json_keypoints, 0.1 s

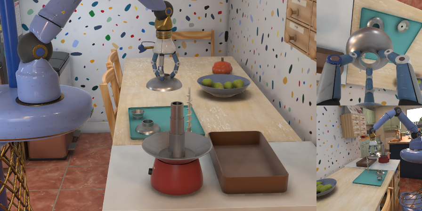R 491 255 244, 1 0 -100, 25 97 0, 46, tips 0 -31 146, 28 16 146, -26 15 146. Base. Camera 420 -1446 717, 3 94 -33, 100 -3 -1
{"arm": {"points": [490.6, 255.0, 363.8, 483.0, 223.2, 243.7, 499.8, 287.3, 243.9], "thumb": [0.0, -30.9, 146.2], "index": [27.7, 16.0, 146.4], "middle": [-26.4, 15.1, 146.4]}, "base": [0.0, 0.0, 0.000]}

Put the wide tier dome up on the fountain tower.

{"arm": {"points": [490.2, 211.2, 395.6, 483.7, 185.8, 275.7, 496.7, 235.6, 275.5], "thumb": [0.0, -12.8, 139.7], "index": [2.8, 2.0, 134.5], "middle": [-2.1, 1.7, 134.6]}, "base": [0.1, 0.1, 0.000]}
